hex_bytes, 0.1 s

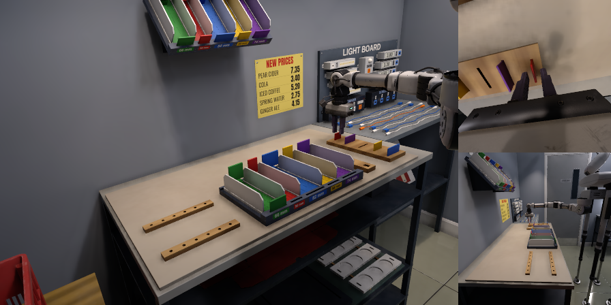R 438 420 1258, -1 100 0, -55 -1 84, 24. Base. Camera 484, -3 36 93, 100 9 0

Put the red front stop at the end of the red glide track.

80080285580C800800C72800800800
